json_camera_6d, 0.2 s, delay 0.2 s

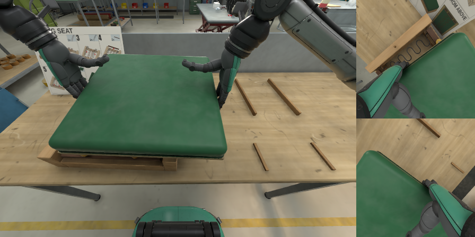R 54 -96 366, -83 31 47, 56 52 64, 96, tips 15 -36 106, 21 130 107, 4 130 108, -13 131 104, -31 125 83. L -221 -108 366, 83 36 42, 56 -50 -66, 96, tips 15 36 106, 21 -130 107, 4 -130 109, -13 -132 104, -30 -124 84. Base. Head 0 38. Camera 413, 0 -64 -77
{"right": {"position": [0.054, -0.096, 0.366], "rotation": [0.044, -0.792, 0.609, 0.560, 0.525, 0.641], "gripper": 0.096, "thumb": [0.015, -0.036, 0.106], "index": [0.021, 0.130, 0.107], "middle": [0.004, 0.130, 0.108], "ring": [-0.013, 0.131, 0.104], "little": [-0.031, 0.125, 0.083]}, "left": {"position": [-0.221, -0.108, 0.366], "rotation": [0.026, -0.788, 0.615, 0.555, -0.500, -0.665], "gripper": 0.096, "thumb": [0.015, 0.036, 0.106], "index": [0.021, -0.130, 0.107], "middle": [0.004, -0.130, 0.109], "ring": [-0.013, -0.132, 0.104], "little": [-0.030, -0.124, 0.084]}, "base": [0.000, 0.000, 0.000], "head": [0.000, 0.662]}

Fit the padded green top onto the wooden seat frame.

{"right": {"position": [0.043, -0.097, 0.360], "rotation": [0.033, -0.794, 0.607, 0.533, 0.528, 0.661], "gripper": 0.096, "thumb": [0.014, -0.036, 0.107], "index": [0.021, 0.104, 0.119], "middle": [0.004, 0.130, 0.108], "ring": [-0.013, 0.124, 0.108], "little": [-0.031, 0.125, 0.083]}, "left": {"position": [-0.210, -0.109, 0.360], "rotation": [0.035, -0.791, 0.611, 0.530, -0.504, -0.682], "gripper": 0.096, "thumb": [0.015, 0.036, 0.107], "index": [0.021, -0.107, 0.119], "middle": [0.004, -0.130, 0.108], "ring": [-0.013, -0.124, 0.109], "little": [-0.030, -0.125, 0.083]}, "base": [0.000, 0.017, 0.000], "head": [0.000, 0.662]}
